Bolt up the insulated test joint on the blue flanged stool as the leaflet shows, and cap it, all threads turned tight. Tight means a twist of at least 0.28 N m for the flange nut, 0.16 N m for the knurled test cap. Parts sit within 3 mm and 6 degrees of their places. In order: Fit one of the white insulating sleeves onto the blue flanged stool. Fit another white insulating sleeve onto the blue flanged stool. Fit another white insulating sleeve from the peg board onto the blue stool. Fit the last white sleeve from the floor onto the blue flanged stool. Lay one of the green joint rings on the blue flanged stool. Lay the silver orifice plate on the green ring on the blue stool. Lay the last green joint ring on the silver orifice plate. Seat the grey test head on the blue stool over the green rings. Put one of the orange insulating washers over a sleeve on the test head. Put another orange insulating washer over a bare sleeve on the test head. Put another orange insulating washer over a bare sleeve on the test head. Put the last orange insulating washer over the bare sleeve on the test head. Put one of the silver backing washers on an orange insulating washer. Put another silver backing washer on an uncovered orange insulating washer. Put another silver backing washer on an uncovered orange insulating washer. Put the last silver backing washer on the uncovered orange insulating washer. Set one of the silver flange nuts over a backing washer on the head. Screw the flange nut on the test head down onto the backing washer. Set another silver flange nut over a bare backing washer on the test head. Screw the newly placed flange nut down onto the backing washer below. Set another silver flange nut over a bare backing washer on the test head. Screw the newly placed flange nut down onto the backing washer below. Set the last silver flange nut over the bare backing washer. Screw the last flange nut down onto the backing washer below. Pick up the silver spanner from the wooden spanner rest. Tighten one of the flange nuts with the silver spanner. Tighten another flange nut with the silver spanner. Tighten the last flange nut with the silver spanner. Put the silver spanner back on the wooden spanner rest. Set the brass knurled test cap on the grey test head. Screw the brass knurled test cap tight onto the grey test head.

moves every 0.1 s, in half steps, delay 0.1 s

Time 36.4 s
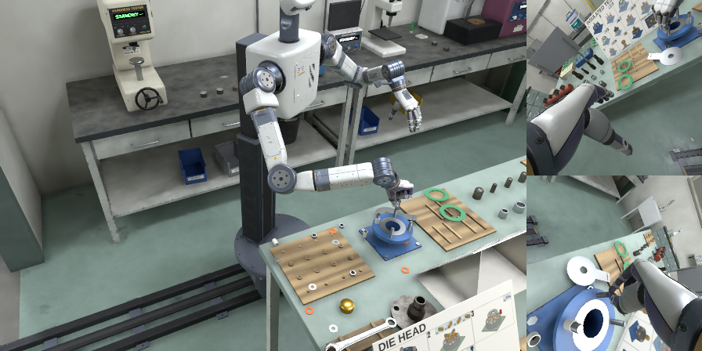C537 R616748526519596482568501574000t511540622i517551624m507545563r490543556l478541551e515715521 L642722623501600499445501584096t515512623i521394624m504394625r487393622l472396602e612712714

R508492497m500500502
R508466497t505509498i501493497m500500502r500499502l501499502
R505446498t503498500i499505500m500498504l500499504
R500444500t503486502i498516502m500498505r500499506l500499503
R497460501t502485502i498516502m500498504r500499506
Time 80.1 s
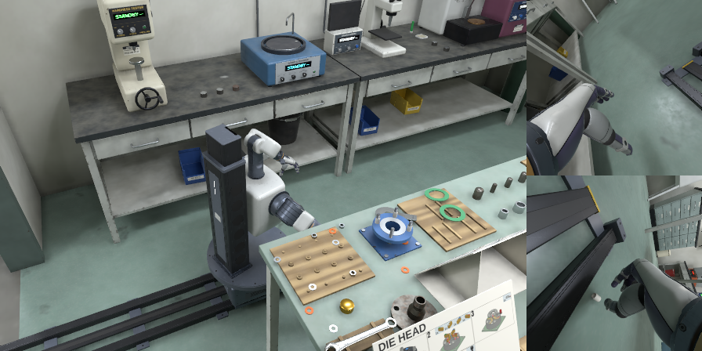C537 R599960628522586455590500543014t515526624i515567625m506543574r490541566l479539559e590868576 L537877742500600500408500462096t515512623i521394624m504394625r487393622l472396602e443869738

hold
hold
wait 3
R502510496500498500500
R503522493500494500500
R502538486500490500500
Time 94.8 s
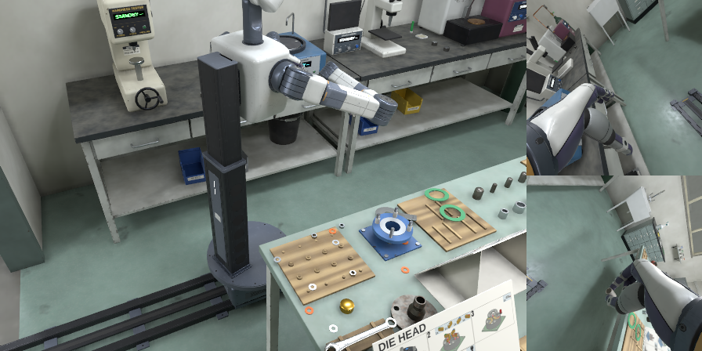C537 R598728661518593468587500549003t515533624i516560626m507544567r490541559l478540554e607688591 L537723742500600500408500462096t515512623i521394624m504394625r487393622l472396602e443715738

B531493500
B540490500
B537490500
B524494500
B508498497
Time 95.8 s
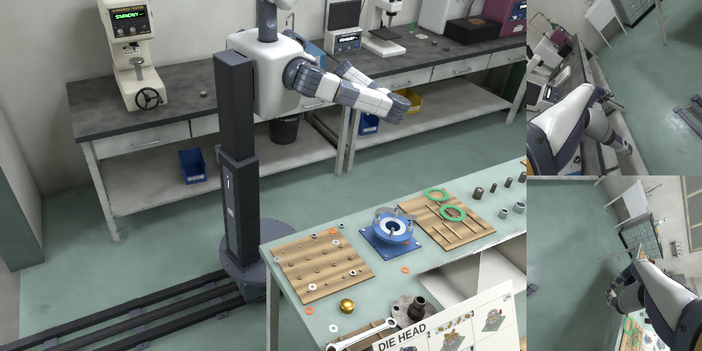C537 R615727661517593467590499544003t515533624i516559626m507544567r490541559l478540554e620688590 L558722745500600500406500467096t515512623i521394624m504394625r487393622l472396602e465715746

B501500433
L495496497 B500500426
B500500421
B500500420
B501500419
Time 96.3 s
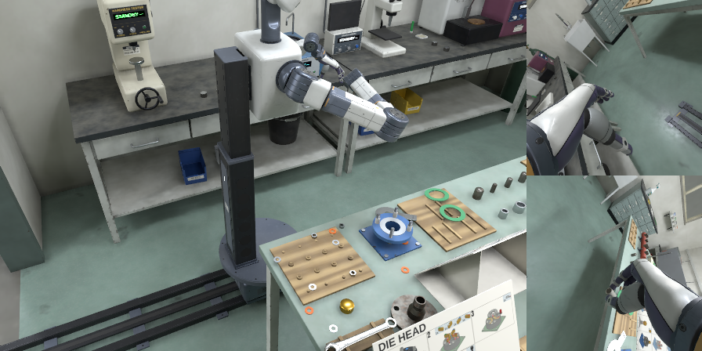C537 R620727627507593464598500518003t515533624i516559626m507544567r490541559l478540554e603688554 L588723723499600500400499494096t515512623i521394624m504394625r487393622l472396602e502715750

B500500422
R498498499 B500500425
B500500431
B500500440
B500500451
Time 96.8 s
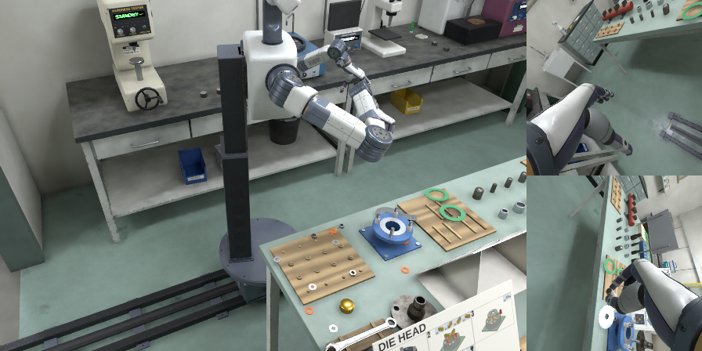C537 R616727596498593463600500493003t515533624i516560626m507544567r490541559l478540554e585688533 L609723697499600500402499519096t515512623i521394624m504394625r487393622l472396602e528715745

B500500462
B500500474
B500500487
hold
hold
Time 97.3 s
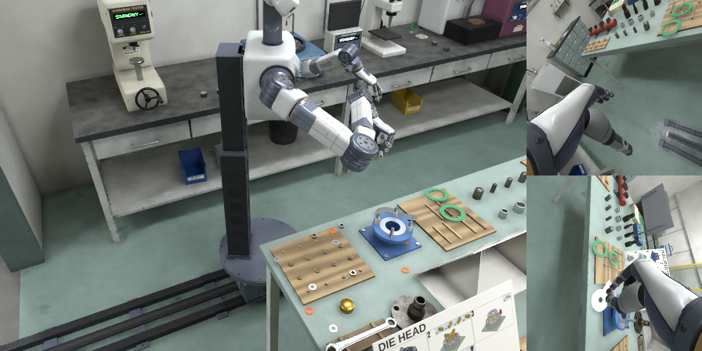C537 R611727581493593464598500481003t515533624i516560626m507544567r490541559l478540554e572688522 L617723683500600500405500531096t515512623i521394624m504394625r487393622l472396602e542715740

Rt502505499i500494498
hold
hold
R498504472512498499500
R496510443525498499500
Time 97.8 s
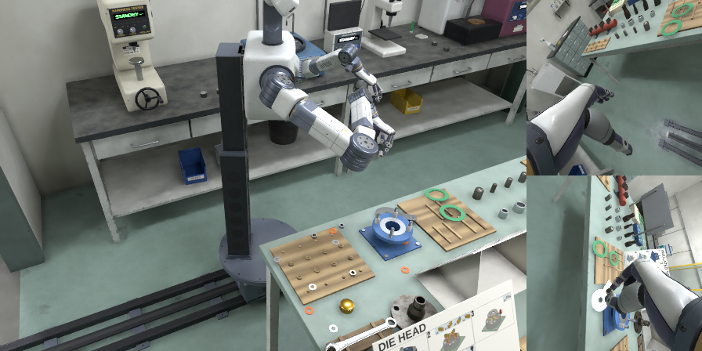C537 R612727581493593464598500481003t517533625i516559626m507544567r490541559l478540554e572688522 L617723683500600500405500530096t515512623i521394624m504394625r487393622l472396602e542715740

R494514415537498498500t500507498
R493514408542496496500t500506498
R492514405542496496500
R492514405542496496500t500507498i501493498m500501499r500501499l501501499
R493514408544496497500t500508498i502492498m500501498
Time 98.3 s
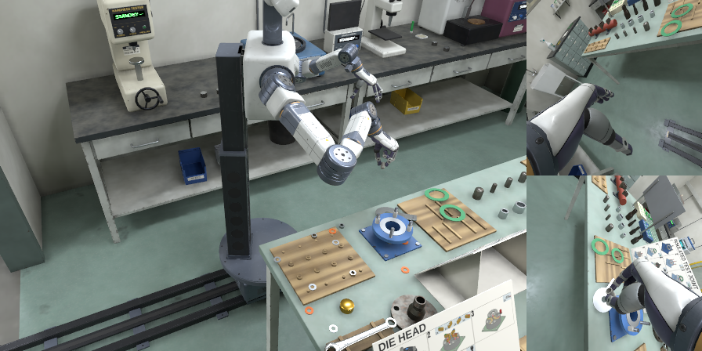C537 R610731562496600494599503485003t517533624i516559626m507544567r490541559l478540554e541681495 L616723683500600500405500530096t515512623i521394624m504394625r487393622l472396602e542715740

R494514406544496497500t500509497i502491497m500501498r500501498l500501498
R494516406544496497500t500510497i501489497m500500498r500501498
R494518406542498496500t500511497i501488496m500500498r500501498
R495516413540498495500l500500499
R496516420538498496500
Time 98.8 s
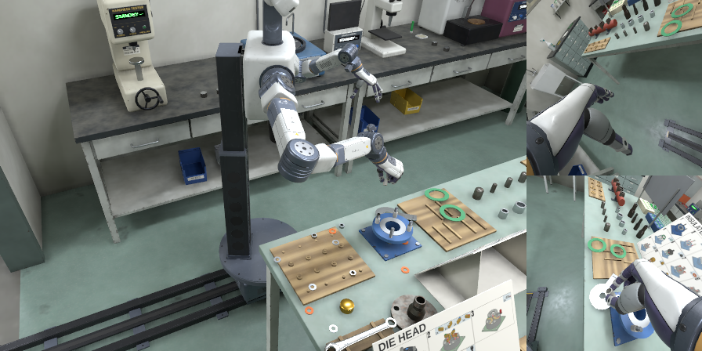C537 R608735541498596529599505489003t516534624i516559626m507545564r490543557l478541552e515666486 L616723683500600500405500530096t515512623i521394624m504394625r487393622l472396602e542715740

R498514426535498497500t501512496i502489496
R498512435530498497500
R496512438526498497500
R496512443526498497500t501507498i501493498
R497514441528498498500t500504499i500495499m500500501r500499501l501500501
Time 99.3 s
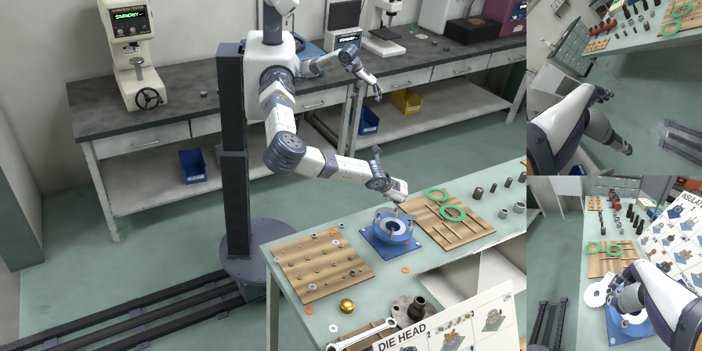C537 R607738525500585552600504492003t515534624i516559626m507545563r490543556l478541551e510662486 L617723683500600500405500530096t515512623i521394624m504394625r487393622l472396602e542715740

R497512441528498498500t500505499m500500502
R496512443528498498500i501494498r500499502l501499502
R499508451524498496500m499500502
R499508460521498497500
R499506464519498498500e509530504
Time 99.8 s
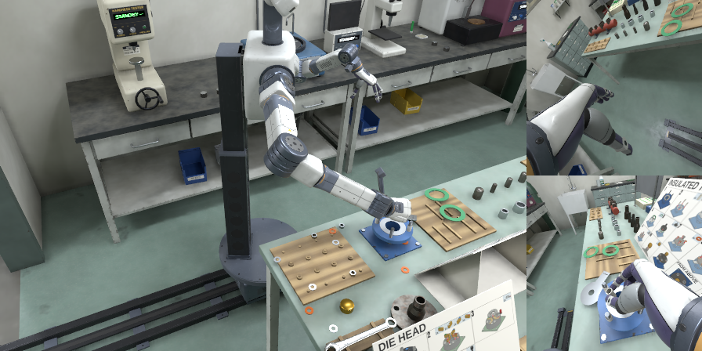C537 R607740513501572570600503495004t515533624i516559626m506545566r490542559l479540553e512665486 L617723683500600500405500530096t515512623i521394624m504394625r487393622l472396602e542715740

R499508464518498500500e506540505
R497512454521498499500e505554509
R497514441526498497500e518572513
R495516440528498498500e524576518
R496512454521498499500t501507498r500500501e525560517
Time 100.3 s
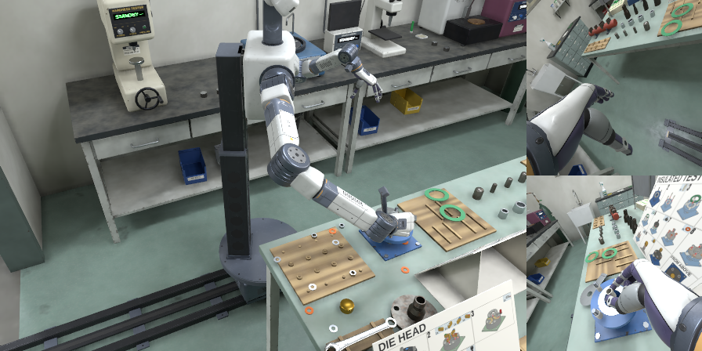C537 R606742503501560580600503497004t515533624i516559626m506545566r490542559l479540553e514675488 L616723683500600500405500530096t515512623i521394624m504394625r487393622l472396602e542715740

R497508474513498500500t501508498i501493498
Rt501506498i501495498m500500499r500500499
Rm500499500r500500499
hold
Rr500500501
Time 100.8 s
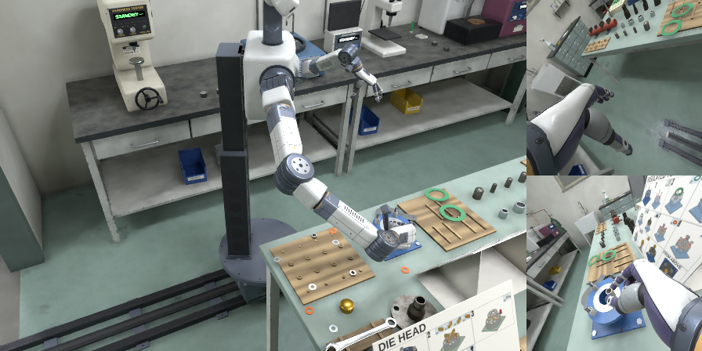C537 R605743497501551586600502498003t515533624i516559625m506544566r490542559l479540553e518684490 L616723683500600500405500530096t515512623i521394624m504394625r487393622l472396602e542715740

Rt500505499
hold
hold
R500502500
R502506501
R502510501501500498500e499518506
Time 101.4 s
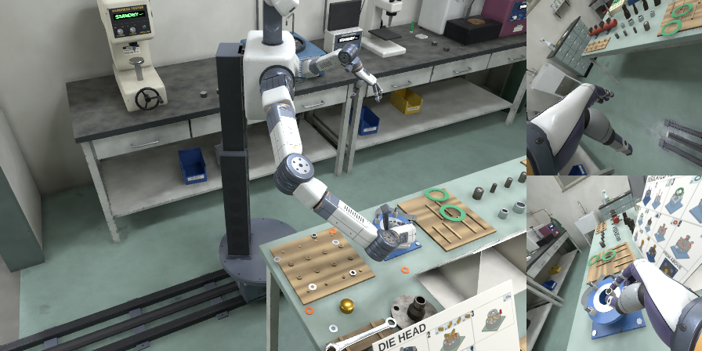C537 R605743497501551586600502498003t515533624i516559625m506544566r490542559l479540553e518684490 L617723683500600500405500530096t515512623i521394624m504394625r487393622l472396602e542715740

R501514503e498522508
R499520502e500524509
R500526500e506524510
R500536500e510534516
R500542500e513542519
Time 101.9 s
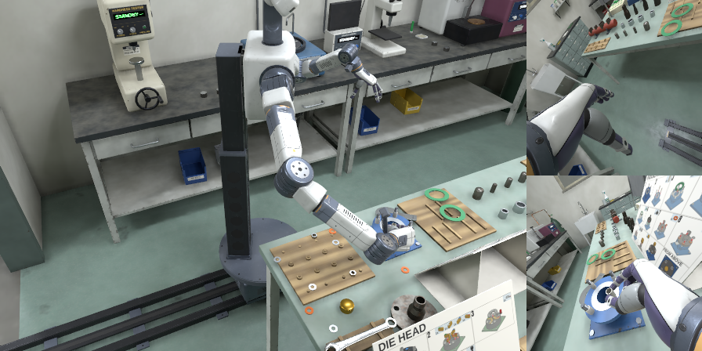C537 R605748497501551586600501498003t515533624i516559625m506544566r490542559l479540553e519691493 L616723683500600500405500530096t515512623i521394624m504394625r487393622l472396602e542715740

R500542500e514542522
R500536500e512538521
R500522500
hold
hold
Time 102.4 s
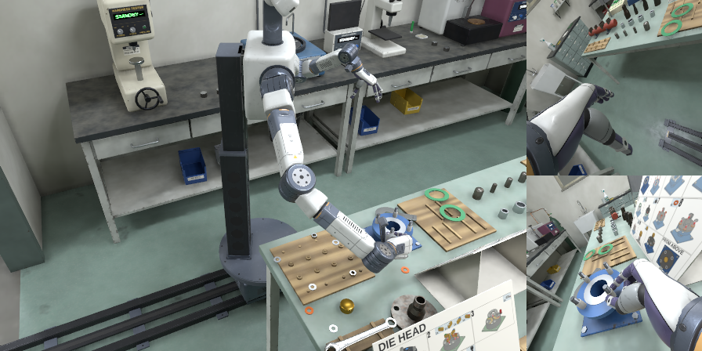C537 R606756497501550586600501498003t516533624i516559625m506544566r490542559l479540553e522698497 L617723683500600500405500530096t515512623i521394624m504394625r487393622l472396602e542715740

hold
Rt500503499i500498499
Rt500499500i500499500
Rt500498500i500502500
Rt500496500i500504500
Rt500494500i500507500m500500502r500499502l500500502
Ri499506500m500499503r500498503l500499504
Rm500498504r500498503
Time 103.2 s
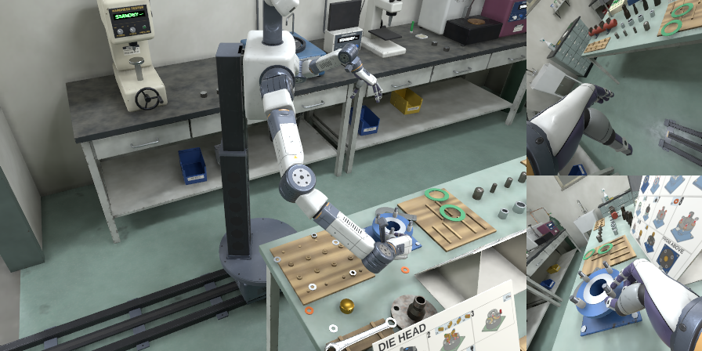C537 R605756497501551586600501498010t516529624i516563625m506544567r490542560l479540554e522698497 L617723683500600500405500530096t515512623i521394624m504394625r487393622l472396602e542715740

Rm500499504r500499503l500499503
Rm500500502
R500498500m500500502r500500502l500500502
R500490500m500501502r500500502e491502500
R500474500e484498497
R500456500t500501500e475492492
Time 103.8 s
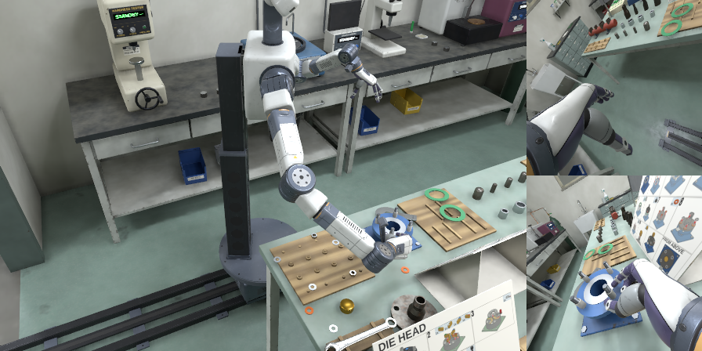C537 R606755497501551586600501498014t516526624i515567625m506542573r490540565l478539559e520698496 L617723683500600500405500530096t515512623i521394624m504394625r487393622l472396602e542715740

R500436500m500501501e468482487
R500434500m500501501e469480485
R500448500e479480488
R500470500
hold
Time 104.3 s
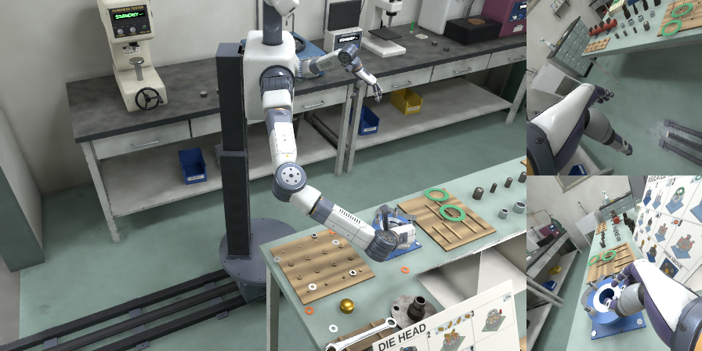C537 R606742497501551586600501498014t516527624i515567625m506544574r490540566l478539559e514694494 L616723683500600500405500530096t515512623i521394624m504394625r487393622l472396602e542715740

hold
hold
Rt499499500i499502500
Rt499491502i499511502
Rt499477502i499525502
Rt500468499i500531498
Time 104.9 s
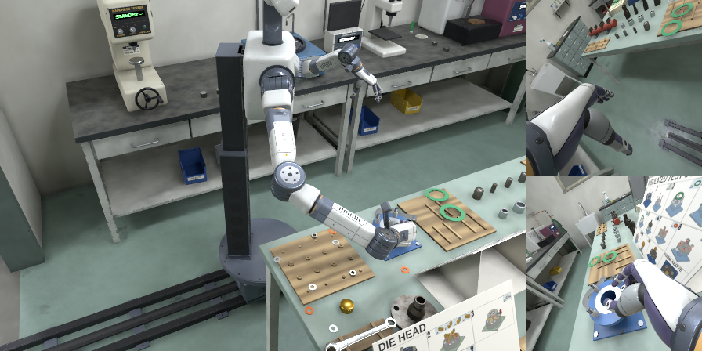C537 R606741497501551586600501498023t515521626i514575627m506544574r490540566l478539559e514693494 L617723683500600500405500530096t515512623i521394624m504394625r487393622l472396602e542715740

Rt500471497i501525496
hold
hold
hold
hold
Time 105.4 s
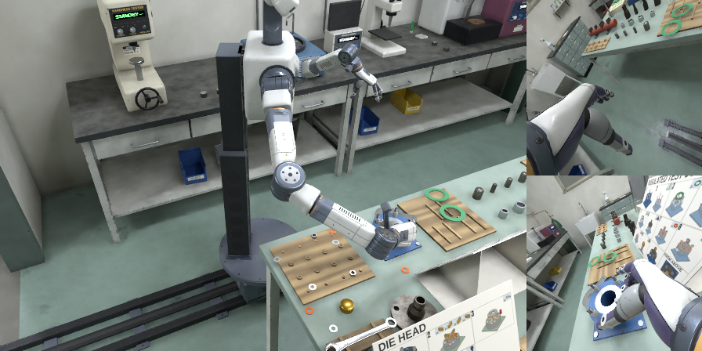C537 R606741497501551586600501498072t515488623i515606624m506544574r490540566l478539559e514693494 L617723683500600500405500530096t515512623i521394624m504394625r487393622l472396602e542715740

hold
R505500503496500500500t500501500i500499500
R512502508494498499500t500503501i500497501
R522504515487498498500
R531508524481498498500t501504501i500496501
R540508528477496498500
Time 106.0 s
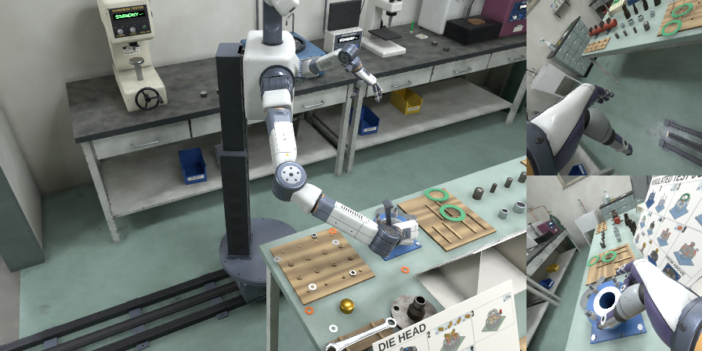C537 R609742500500557582600500499067t515491624i515602625m506544574r490540566l478539559e515693494 L617723683500600500405500530096t515512623i521394624m504394625r487393622l472396602e542715740

R543508532475496497500t500504501i500496501
R544510532473496496500t500506501i500494501m500500499r500501500
R545510535473496496500t500505500i500495500m500500501
R543510534473496496500t500503501i500497501m500499500
R543510534475496497500t500502499i500498499m500500501
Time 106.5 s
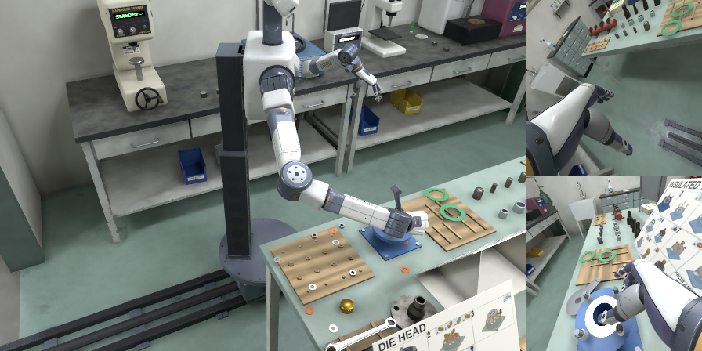C537 R620745507499574568600498503056t515498625i515595626m506543574r490540566l478539559e520693494 L617723683500600500405500530096t515512623i521394624m504394625r487393622l472396602e542715740

R543510534473496496500t500501500i500499500
R545510535473496496500t500505500i500495500m500500498r500500499l501500499
R546510533472496498500t500503500i500497499m500500499r499500500l501500500
R544510532474496499500m500500501r500500501
R543510534473496496500t500502499i500497495m500500501r500500501
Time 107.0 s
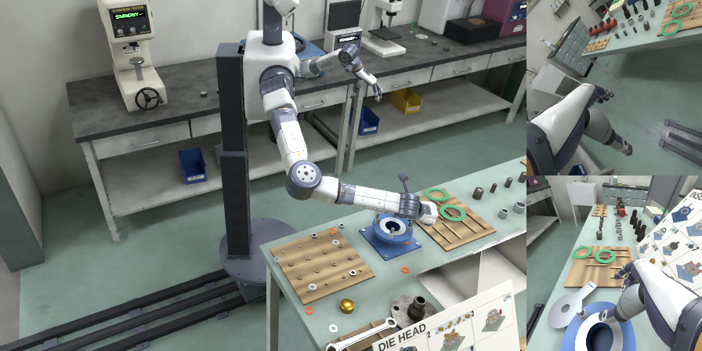C537 R631748515498587549600498508049t515503625i515590625m506543574r490540566l479539559e528694496 L617723683500600500405500530096t515512623i521394624m504394625r487393622l472396602e542715740

R543512534473496496500t500502497i500495492
R543512534473496496500t500504495i500496492
R543512534475496497500t500504492i500496492
R544510537473494496500t500504494i500497494
R545512535473494496500t499505491i500495493
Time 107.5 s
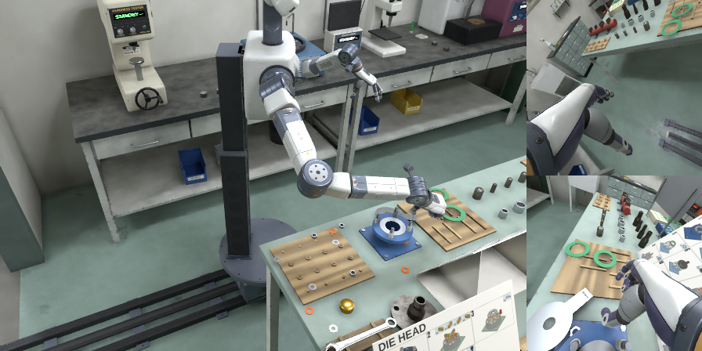C537 R641751521499595531599497512040t516508618i515582614m506544574r490540566l479539559e535696499 L617723683500600500405500530096t515512623i521394624m504394625r487393622l472396602e542715740

R545512535473496496500t500505492i500497495
R543512534473496496500t501505492i501496496e544502523
R543512534473496496500t501505495
R543512534473496496500t501504497i501496499
R543514536475496497500t500505499i500496500
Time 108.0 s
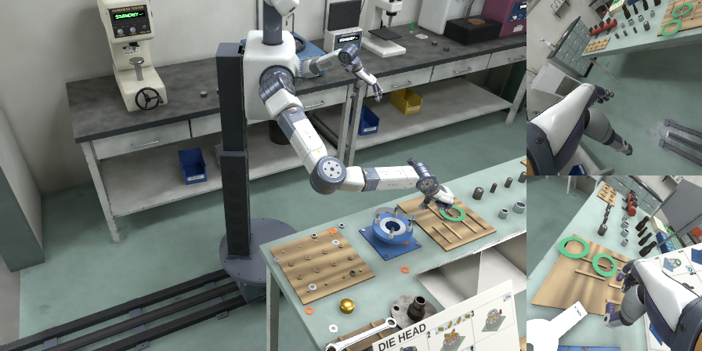C537 R653755530502600507599497517028t516517607i517576607m506544574r490540566l479539559e548698507 L616723683500600500405500530096t515512623i521394624m504394625r487393622l472396602e542715740

R543512534473496496500t500502500i500498500
R543514534473496496500t500504499i500497499m500500498r500500498l500500499
R544512537473496496500t501504500i501496501m499500500r500499500l500500501
R542512533475496497500m500500501r500500501l500500501
R536510531477496498500i500496501m500500501r500500501
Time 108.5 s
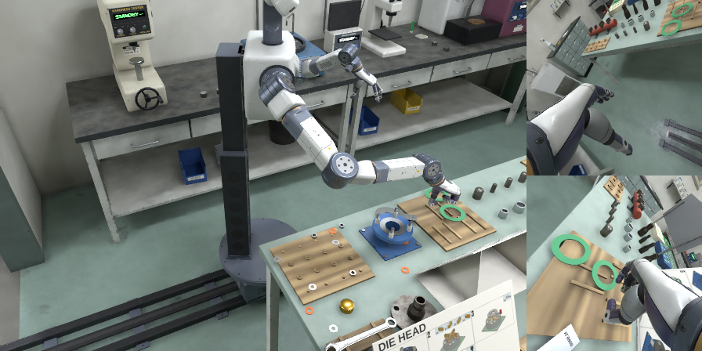C537 R663757536504599487598499520020t517522606i517571607m506543574r490540566l479539560e557700514 L617723683500600500405500530096t515512623i521394624m504394625r487393622l472396602e542715740

R525508521483496498500t500503500i500497500
R517506515487498498500t500503500
Rt500499500l500500499
R504502502498500499500t500501499i500496499m500500499r500500499
Rt500502500i500499500m501500500r499500500
